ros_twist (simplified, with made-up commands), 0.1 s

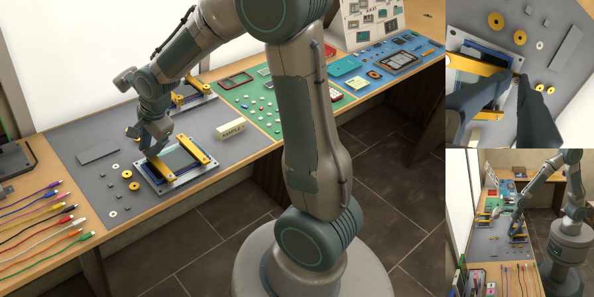R 508 -112 57, 25 -8 -97, 93 -27 26, 16. Base. Camera 22 474 760, 30 -67 -68, -88 -47 6

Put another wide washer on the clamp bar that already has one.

twist: {linear: {x: -0.004, y: 0.000, z: -0.003}, angular: {x: 0.00, y: 0.00, z: 0.00}}
gripper: {position: 0.015}
cmd_vel: {linear: {x: 0.000, y: 0.000}, angular: {z: 0.00}}
